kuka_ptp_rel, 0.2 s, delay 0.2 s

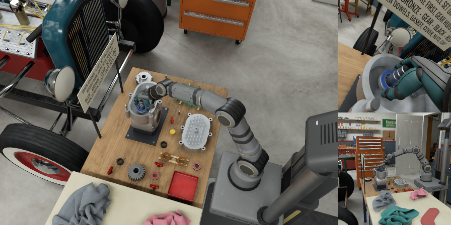R joints 19 26 -2 85 19 32 -11, 607 -153 932, 6 17 -98, 94 -33 0, 47, tips 13 9 105, 18 69 105, 4 69 105. Torso joints 460. Base. Camera 267 558 2028, 16 -54 -83, -96 -29 1

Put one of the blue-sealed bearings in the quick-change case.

PTP_REL {A1 0.00, A2 0.07, A3 0.01, A4 0.00, A5 0.01, A6 -0.07, A7 -0.02}
GRIP(47.6)
SET_thumb({thumb_x -1.8, thumb_y -29.6, thumb_z 6.2})
SET_index({index_x 0.7, index_y 21.0, index_z 3.2})
SET_middle({middle_x -0.6, middle_y 10.7, middle_z 1.9})
